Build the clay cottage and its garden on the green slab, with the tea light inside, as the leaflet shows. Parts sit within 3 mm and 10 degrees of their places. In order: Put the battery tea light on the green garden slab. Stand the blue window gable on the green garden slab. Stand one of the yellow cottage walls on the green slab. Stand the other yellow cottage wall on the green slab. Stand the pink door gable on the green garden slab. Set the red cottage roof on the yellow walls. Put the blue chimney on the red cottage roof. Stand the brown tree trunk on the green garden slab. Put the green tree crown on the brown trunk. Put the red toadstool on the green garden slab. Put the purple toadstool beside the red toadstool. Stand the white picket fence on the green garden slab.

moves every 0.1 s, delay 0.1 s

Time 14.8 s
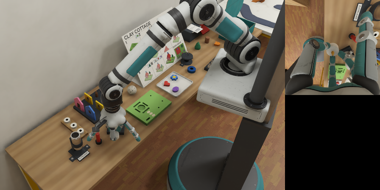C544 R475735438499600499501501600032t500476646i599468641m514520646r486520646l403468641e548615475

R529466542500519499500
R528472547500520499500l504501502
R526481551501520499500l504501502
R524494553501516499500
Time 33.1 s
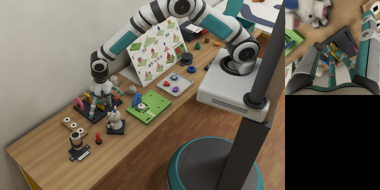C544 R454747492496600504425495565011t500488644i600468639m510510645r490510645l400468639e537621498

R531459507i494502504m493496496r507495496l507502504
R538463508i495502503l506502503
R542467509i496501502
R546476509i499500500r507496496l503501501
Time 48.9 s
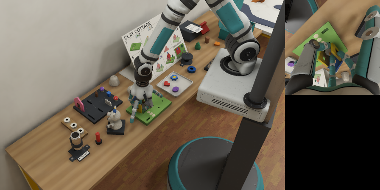C544 R500751490497600504423495564032t500476646i609465632m514519646r486519646l393465634e556603497

R486459498t500499500
R476459496t500499500
R467464495
R460472496
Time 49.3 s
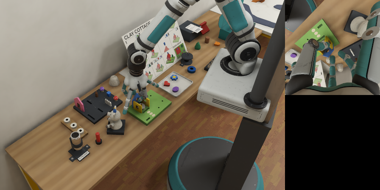C544 R491735489496600504423495564035t500474646i613463629m515520647r485521646l387463629e563598498

R456479498
R453487503499501500500
R451495508
R451503511499500499500
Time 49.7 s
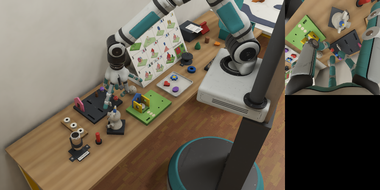C544 R471727488497600503424496565035t500474646i613463629m515520647r485521646l387463629e556603498

R452508511499500499500
R453512510499501500500
R454514509
R455515508499500501500
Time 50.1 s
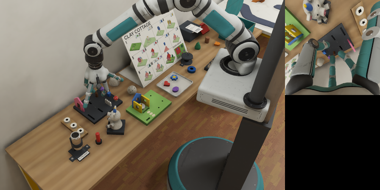C544 R449731492500600502424499565035t500474646i613463629m515520647r485521646l387464629e540617499

R456515507
R462515506499500500500
R469513505
R481512503
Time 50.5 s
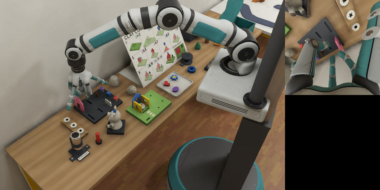C544 R430739495501600500424500565035t500474646i613463629m515520647r485521646l387464629e526637500

R493510501
R499505501
hold
hold
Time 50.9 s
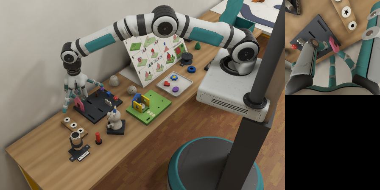C544 R426743495500600500424500565035t500474646i613463629m515520647r485521646l387464629e523645501

R502499500
hold
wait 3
R501505500
R502511500t500502500m499499500r500499500
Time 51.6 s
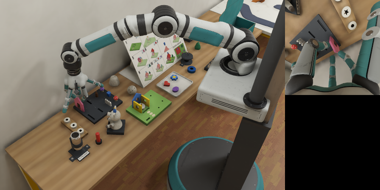C544 R426743495500600500424500565035t500474646i613463629m515520647r485521646l387464629e523645501

R502514500t500505500m497496500r502497500
R502512500t500508500m495493500r504494500
R501506500t500506500m497496500r506492500
Rt500505500m497496500r503497500
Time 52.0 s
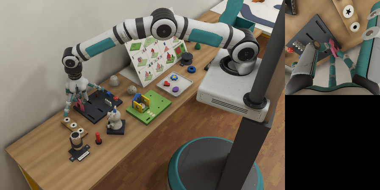C544 R426749495500600500424500565025t500480647i613463629m512516647r487517646l387464629e522648501

R502499501t500505500m497496500r503496500
Rt500501499m499498499r501499499
Rt500503497i498501502m497496497r503497497l502501502
Rt500506496i495502504m495495496r504495496l505502505
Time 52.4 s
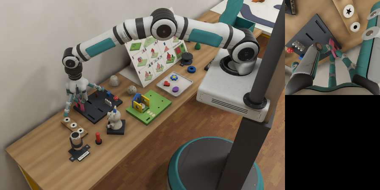C544 R426749495500600500424500565017t500484646i613463629m511513647r490514646l387464629e522648501

Rt500508496i494502505m494494496r505494496l506502505
Rt500506497i494502505m495495496l506502505
R501497500i494502505r505496497l506502505
R501490500i494502505m495496497l506502505
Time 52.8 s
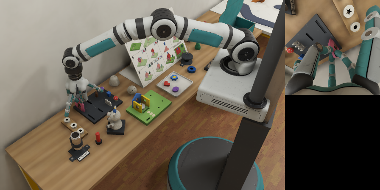C544 R426749495500600500424500565009t500490643i606466635m509510645r490510644l394466635e522648501

R503482500500499500500i494502504r506496497l506502505
R512474501500495500500i494502504
R522467501500489500500i494502504m494497497r505497498
R534463502500481499500i493502504
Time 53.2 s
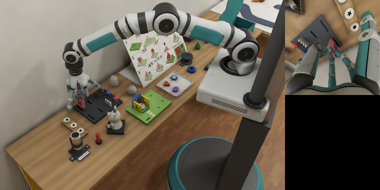C544 R429741495500600500421500561008t500490642i599468640m510509645r491509644l400468640e524642501

R545463502500474499500r506497497
R551466502501471499500
R554469502501469498500i497501502
R556473501500467497500i497501502m493498497
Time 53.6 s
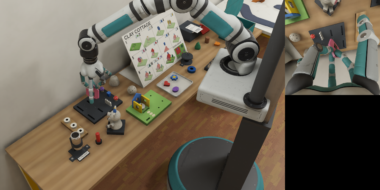C544 R449726496500600501403500525008t500490642i593470643m510509645r491509644l400468640e538619501

R558478501500465497500i497501501
R560487501500465498500i499500500
R562496501500466498500
R562503500500468497500i499500500
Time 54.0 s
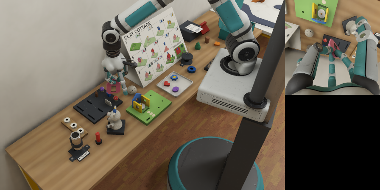C544 R475718497502600502404503473008t500490642i590471645m509509645r490509644l400468640e557602502

R560508499500471497500t500502499r507497497
R555515500500475498500
R549522500500478498500
R537529500500483498500
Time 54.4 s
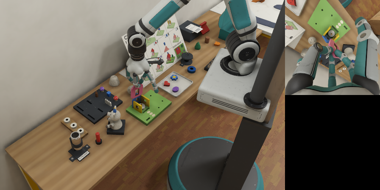C544 R500724497504600503424505435008t500490642i589471645m509509645r491509645l400468640e573594502

R525534500500489498500
R514533501500494499500m493498497
R507529501
R503522501
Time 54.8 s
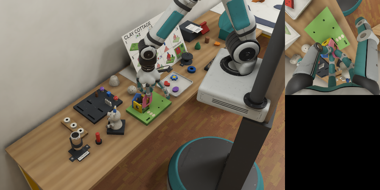C544 R510738497506600504435507425008t500490642i589471645m509509645r491509645l400468640e570595501

R501514500500500500500r508498496
R501506500
hold
Rt500502500m492498497
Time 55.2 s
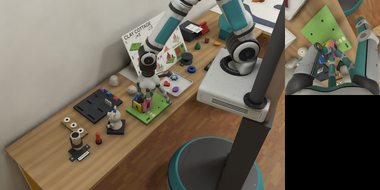C544 R510744497506600504435507424008t500490642i589471645m509509645r491509644l400468640e564598501

hold
hold
hold
Rr508497496
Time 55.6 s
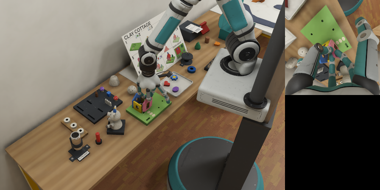C544 R510744497506600504435507425008t500491643i589471645m509510645r491510644l400468640e564598501

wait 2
R499501503499500502500
R498502504498500503500
R499502503m491498496
R501502501
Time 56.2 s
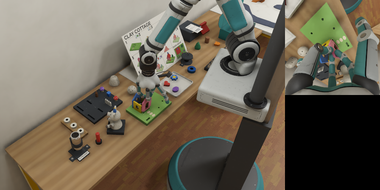C544 R509745498503600502435504424008t500491643i589471645m509510645r491510644l400468640e564598502

R501503500
R501503501
R501502501
R502501501
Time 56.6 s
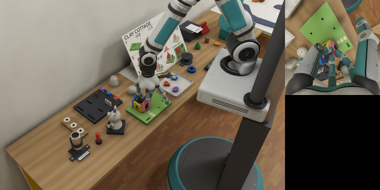C544 R509746498503600502435504424008t500491643i589471645m509510645r491510644l400468640e563598502

hold
R503499502
R502500502r509498496
R501501501
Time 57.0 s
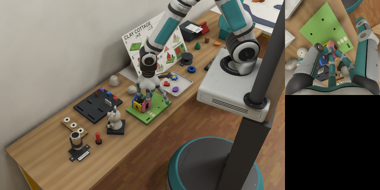C544 R509747499503600502435504424008t500491643i589471645m509510645r491510644l400468640e563599502

R499502498502500498500
R498502496504500496500
R497502496505500496500
R498501497504500497500
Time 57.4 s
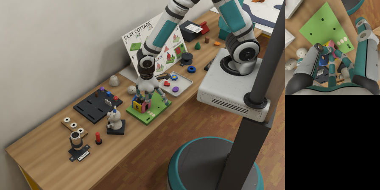C544 R508748498507600506435510425008t500491643i589471645m509510645r491510644l400468640e560600500

R500500499502500498500
hold
hold
Rt500501499m494498497r506497497
R502499501m498500499r502499499
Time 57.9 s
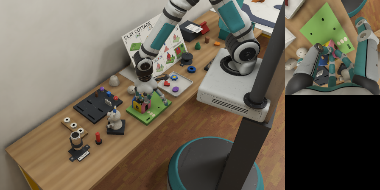C544 R508748497510599509435513425008t500491643i589471645m509510645r491510644l400468640e558601499

Rt500499500m500501500r500501500
R503499502m500501500r500501500
R503499502t500498501m500501500r500501500
R503499503m500501500r500501500
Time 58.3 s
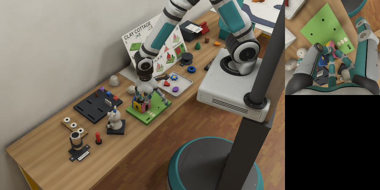C544 R508748498510599509435513425010t500490643i589471645m510511645r490511645l400468640e558601499

R503500503t500496500m501503500r499503500
R503500502t500492501i508498496m503506500r497506500l496499497
Rt500491502i513496492m503508501r496508501l494498495
Rt500492502i513496492m502505501
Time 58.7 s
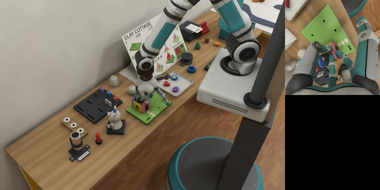C544 R509748498510599509435513425019t500484644i592470643m512515645r488515645l399468639e559601500

Rt500495502i513496491r499503501l493497494
Rl492497493
R502497501t500496501i507498495m502502501r499502501
R503489503t500493501i505498496m504505501r497504501
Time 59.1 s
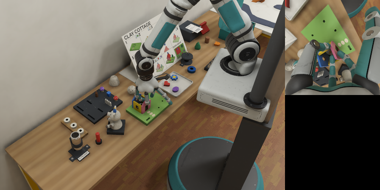C544 R509748498510599509435513425029t500478646i606465634m514518646r486519646l391464632e559601500

R505480506t500490500i505498496m505508500r495507500l498499498
R512472517t500491500m505508500r495507500
R520468530i503499498
R527470540l499500499
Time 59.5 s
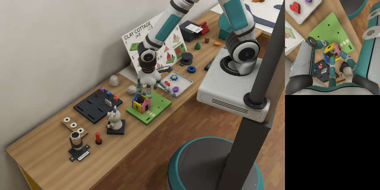C544 R512739504509599509435513425047t500468646i612463630m519526647r481526646l388463630e566597502

R531474547m501501500
R533479550
R534482551
R534484552
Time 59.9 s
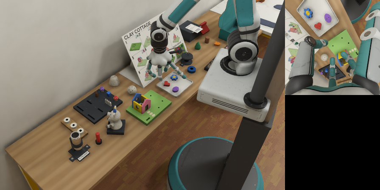C544 R526728525509599508435512425051t500466646i612464630m520528647r480527646l387463629e584590508

R534486553
R534487553
R534487553
R534488554
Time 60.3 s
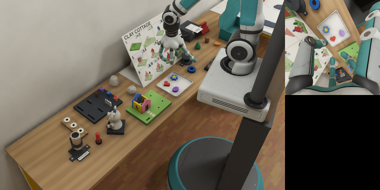C544 R540722548509599508435512425051t500466646i612464630m520528647r480527646l387463629e597588509

R533488554
R532488555501500500500
R532488555
R531489556
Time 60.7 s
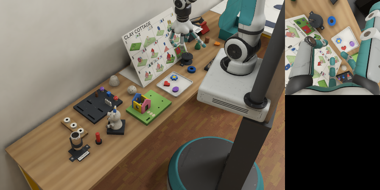C544 R554717572508599508435511425051t500466646i612464630m520528647r480527646l387463629e601588510

R529490557
R526491559500500500500
R523491560
R521491561500501500500
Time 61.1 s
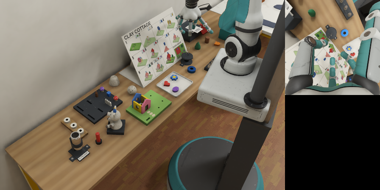C544 R566712597508599507435510425051t500466646i612464630m520528647r480527646l387463629e598589518

R519491561500501501500
R517492561500500501500
R517492561500500501500
R516493561499501502500
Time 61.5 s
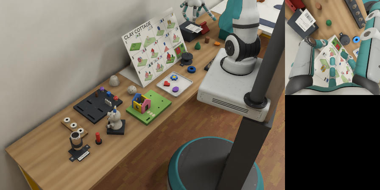C544 R573708624506600505434508425051t500466646i612464630m520528647r480527646l387463629e596593535

R516494561
R517496560500501501500
R519499559499501502500
R522504558
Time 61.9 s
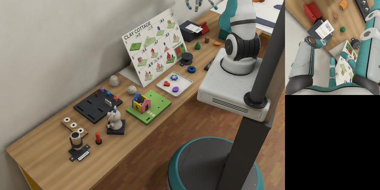C544 R580706652504600503433505426051t500466646i612464630m520528647r480527646l387463629e596603555

R525509556500500501500
R529516550500501502500
R532524544500501502500
R531532537
